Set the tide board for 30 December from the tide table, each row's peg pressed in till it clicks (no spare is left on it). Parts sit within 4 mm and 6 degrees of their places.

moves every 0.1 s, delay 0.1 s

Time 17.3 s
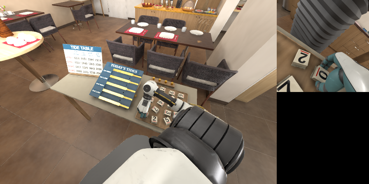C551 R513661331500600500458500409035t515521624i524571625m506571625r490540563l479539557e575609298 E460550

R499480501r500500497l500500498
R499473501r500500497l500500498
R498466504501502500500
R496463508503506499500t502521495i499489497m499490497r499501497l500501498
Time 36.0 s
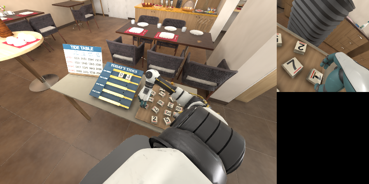C551 R514652348499600500450500413050t515514624i524579625m507580625r490541566l479539559e573602310 E460550

R499510499
R499514499500499499500
R499515499
R499514500
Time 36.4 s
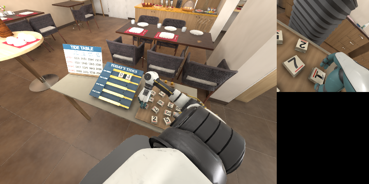C551 R514657348500600500451500413050t515514624i524579625m507580625r490541566l479539559e570605308 E460550

R499510500
R499506499
R500502499
R500500499
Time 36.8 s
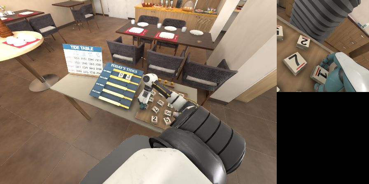C551 R514661348500600500451500413050t515514624i524579625m507580625r490541566l479539559e567609307 E460550

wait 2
Rt500505500i500490500m500490500
R500499500
Rt500505500i500495500m500495500
Rt500504500i500497500m500497500
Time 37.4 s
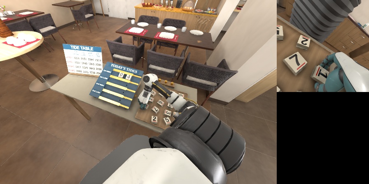C551 R514661348500600500451500413040t515517624i524572625m507573625r490541566l479539559e567609307 E460550

Rt500504499
Rt501512498i499493499m499493498r500500498l500500498
Rt501521495i499489497m499490496r500500497
Rt502522495i499488497m499489496l501500497
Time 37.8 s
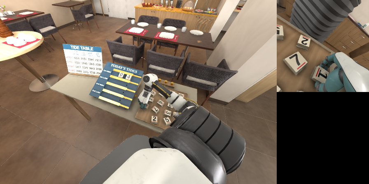C551 R514661348500600500451500413037t515519624i524571626m507571625r490541565l479539559e567609307 E460550

R500495500t502523495i499487497m500488497r500500497l501500497
R500490500r500500497
R499481500i498488497l500500498
R499474501501502500500i498489497m499490496r500500497l500500498
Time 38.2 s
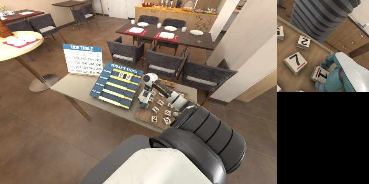C551 R514660349500600500451500413035t515520624i524569625m507569625r491540562l480539556e568608307 E460550

R497468506503507500500t502521495i498490497l500500498
R495464512505513499500t502519496i499491498m499491497r499501497l500501498
R490463522508522499500m500492497l500501498
R486463530510531499500
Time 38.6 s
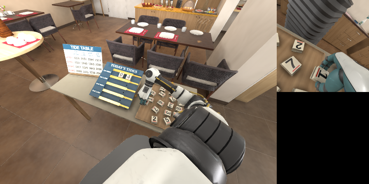C551 R514648351501600504443504418035t515520624i523569625m506569625r490541559l479539553e574599311 E460550

R482465536513537501500r500501498l500501499
R479467539515540502500t501519496
R478471540516540504500
R478475539516539506500
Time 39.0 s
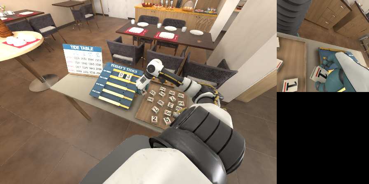C551 R507634366507598519412515455035t515520624i524569625m507569625r490542556l478541552e581588316 E460550

R478481538516538508500r500501499l500501499
R479485536515536508500
R482489530514532507500
R485492523511526506500
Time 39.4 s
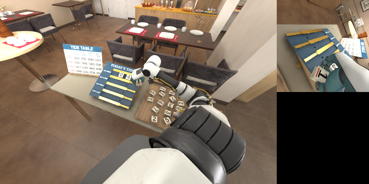C551 R499626382512594533401509508035t515520624i524569625m507570625r490542556l478542551e573598313 E460550

R489495516508518504500
R494498509505511502500
R497499504503506501500
hold
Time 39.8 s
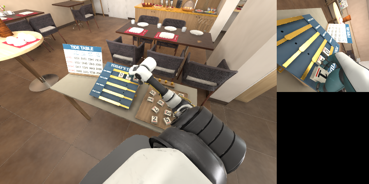C551 R496624390516590540406501535035t515520624i524569625m507570625r490543556l478542550e560610310 E460550

hold
hold
R500504500
R500510502500501499500
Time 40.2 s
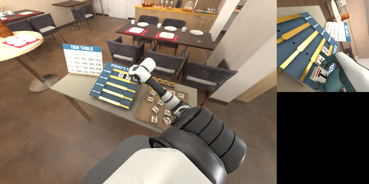C551 R495624390516590541407500537035t515520624i524569625m507570625r490543556l478542550e558611309 E460550

R500514504
R500514505500501500500
R501512504
R501509502
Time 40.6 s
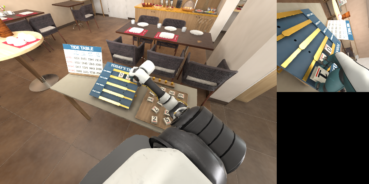C551 R496630392517590540408500538035t515520624i524569625m507570625r490543556l478542550e556613308 E460550

R500505500
R498502499499500500500
R498501498498500501500
R498501499496500502500
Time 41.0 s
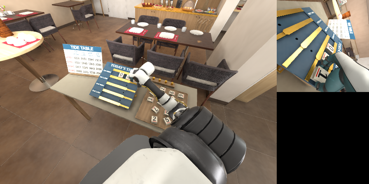C551 R495633393517590539408500538035t515520624i524569625m507570625r490543556l478542550e556614307 E460550

R499502501493500503500
R497502503492500503500
R493502504494500502500
R488502505
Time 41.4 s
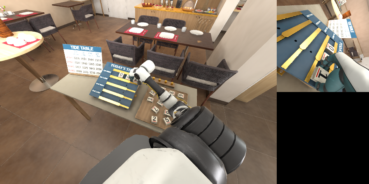C551 R495633394513594532408500538035t514519624i524569625m507569625r490543556l478542550e555612310 E460550

R483502507
R479501509t502521496i499491498
R474500510
R471499510
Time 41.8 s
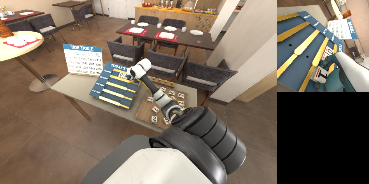C551 R488633397513594530408500538035t515519624i524569625m507569625r490543556l478542550e546614312 E460550

R475499509
R483499506501500499500
R491499502
Rt502519496m499492498
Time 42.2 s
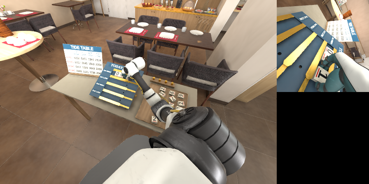C551 R480633400514594530408501538035t515519624i524569625m507569625r490543556l478542550e532615313 E460550

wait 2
Rt501509498i499496499m500496499
R501498498t500500501i500499500m501500500
R501495497t500498500i500502500m500502500
R500490496t500496500i500504500m500504500
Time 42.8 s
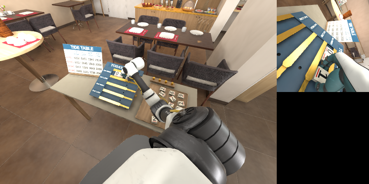C551 R480633400514594531408501538037t514518625i524569625m507570625r490543556l478542550e531615313 E460550

R499482493500501501500t500494499i500510500m500509500r500499502l500499501
R500476488499503501500i500509500r500498506l501498505
R506477481498510501500t501499500i500506500r500499505l500499504
R515481475497518501500r500499503l501498504
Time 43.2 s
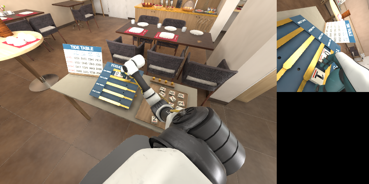C551 R480626396514595529409500541052t514512624i524579625m507578625r490541559l478540553e532615313 E460550

R526489468496528502500r500499505l500499504
R535496463495536503500r500499505l501499504
R541504458495542504500t500501500l500500504
R542509457495543506500
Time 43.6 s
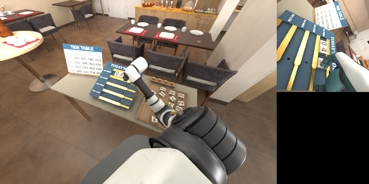C551 R491624383520597517433501574051t515514624i524579625m507579625r490540565l479539558e538619307 E460550

R543515456496544507500l500500501
R544519457497544507500
R544523457499545506500
R544527457500545506500
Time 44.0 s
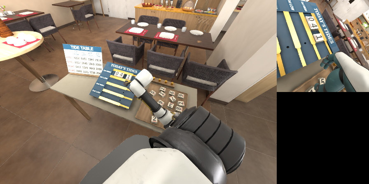C551 R509630365515599501488501599050t515514624i524579625m507579625r490540566l478539560e549624293 E460550

R543531457500544507500
R542533458501542506500
R539532462502537505500
R533529467503532503500
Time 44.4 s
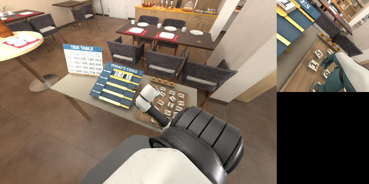C551 R525643348504600497546501589050t515514624i524579625m507579625r490540566l478539560e561625275 E460550

R523521477502523502500
R514514485501515501500
R506507493501507500500
hold
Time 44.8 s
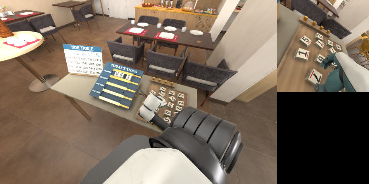C551 R534651340500600500570500572050t515514624i524579625m507579625r490540566l478539560e568622264 E460550

hold
hold
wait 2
R498499500
hold
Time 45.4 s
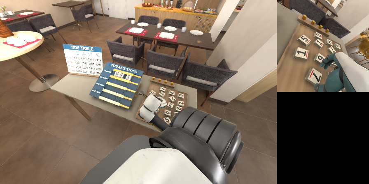C551 R534651340500600500570500571050t515514624i524579625m507579625r490540566l478539560e567622263 E460550

hold
R498499500
hold
hold
R498501500
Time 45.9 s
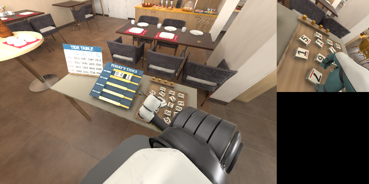C551 R534652340500600500570500571050t515514624i524579625m507579625r490540566l478539560e567623263 E460550

R498505500
R498510501
R498514501
R498515500
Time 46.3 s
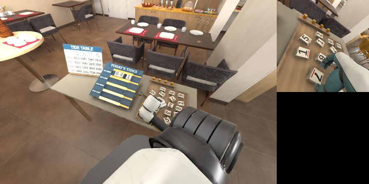C551 R534654340500600500570500571050t515514624i524579625m507579625r490540566l478539560e566623262 E460550

R498515499
R498511500
R499507500
hold
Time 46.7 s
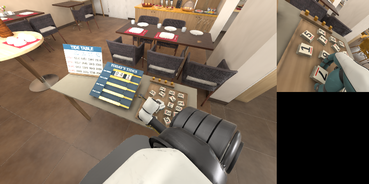C551 R534660340500600500570500571050t515514624i524579625m507579625r490540566l478539560e564624259 E460550

hold
hold
R498499499t500506500i500494500m500494500
Rt500503500i500499500m500499500
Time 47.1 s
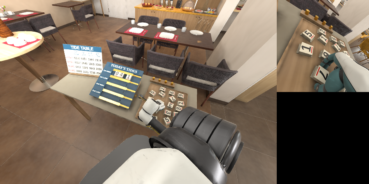C551 R534661340500600500570500571050t515514624i524579625m507579625r490540566l478539560e564624259 E460550

R498499499t500510499i500495499m500496499r500500499l501500499
Rt500504500i500495500m500495500r500500501l501500500
Rt500504500i500495500m500495500
Rt500498500i500501500m500499500
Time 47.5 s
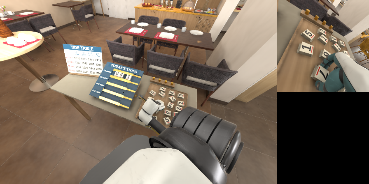C551 R533661340500600500570500571038t515521624i524574625m507574625r490540566l479539559e564624258 E460550

Rt501509498i500499499m500499499r500500499l500500499
Rt501518496i499494499m499495498r500500497l500500497
R499495500t502523494i499490498m499491497
R499490500t501520495i499489498m499490497r500500497
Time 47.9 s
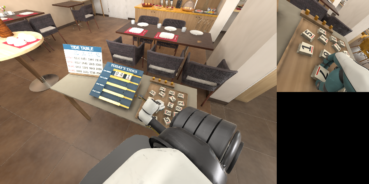C551 R533661340500600500570500571035t515524624i524574625m506574625r490540564l479539558e564624258 E460550

R498482501t501520495i499487498m500489497r500500497l501501497
R497475502499499500500i499488498m500489497
R493469507499493499500r500500497
R488468513498486498500t502521494r500500497l500500498
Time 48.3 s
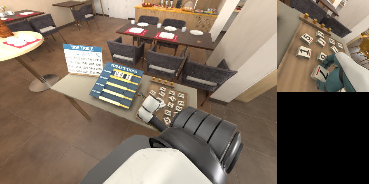C551 R533653341500600499569500572035t515523624i524573625m506573625r491540561l479540555e565624261 E460550

R481470522496476495500
R475472529496467493500r500501497l500500498
R470474535496460492500
R467475538497456491500
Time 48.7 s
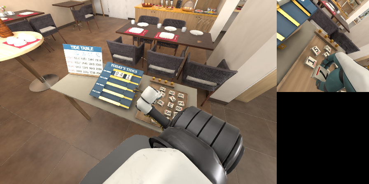C551 R526642350508600496538500592035t515524624i524573625m506573625r491540558l479540553e563624273 E460550

R466475539499455490500r499501499l500501499
R467476538501455490500
R467477537503454490500
R467478537504454490500r500502499l500501499
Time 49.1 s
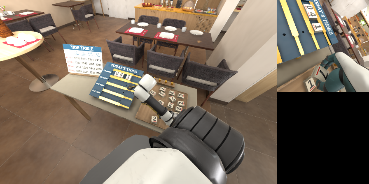C551 R513632366523597504477501597035t515524624i524573625m506573625r490541557l479541552e559622289 E460550

R468481537506454491500
R469485536507455493500
R472489532507459495500
R477492527507466496500
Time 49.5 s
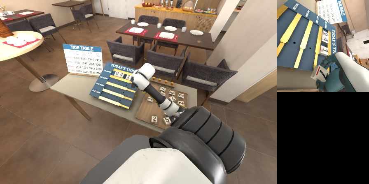C551 R501626382525593527424501565035t515524624i524573625m506573625r490543556l478542551e557617302 E460550

R483495520506476498500
R489497513504484499500
R494499505502492500500
hold
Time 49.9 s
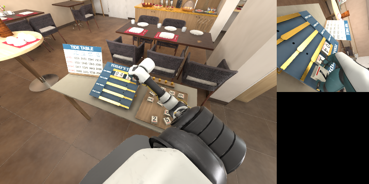C551 R495624390518590540408501539035t515524624i524573625m506573625r490543556l478542551e556613309 E460550

hold
hold
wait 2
R500498499
hold
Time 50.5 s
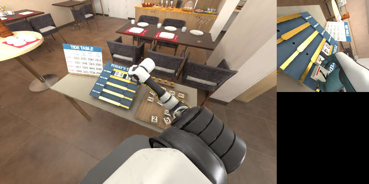C551 R495624390517590541407500538035t515524624i524573625m506573625r490543556l478542551e556613309 E460550

R500498498
R500498498
hold
hold
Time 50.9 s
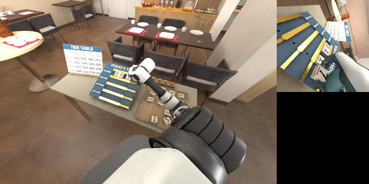C551 R495624390517590541407500538035t515524624i524573625m506573625r490543556l478542551e557612309 E460550

R501503501
R503509502499500501500
R503513504
R503514504499500501500
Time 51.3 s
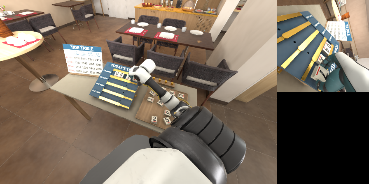C551 R496627391516590540407500538035t515524624i524573625m506573625r490543556l478542551e558612308 E460550

R502512503
R501509502
R499505500
R498502499500500500500
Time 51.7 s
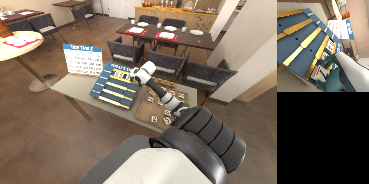C551 R497632392516591539407500538035t515524624i524573625m506573625r490543556l478542551e559613307 E460550

R498501498498500501500
R498501499496500501500
R498501501493500502500
R498502503492500503500
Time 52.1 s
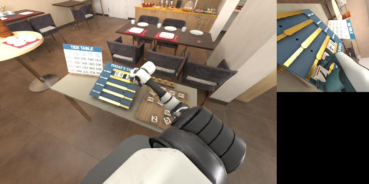C551 R496633392515592536407500538035t514523624i523573625m506573625r490543556l478542551e558613308 E460550

R494502504494500503500
R489501505
R484501507
R480501509
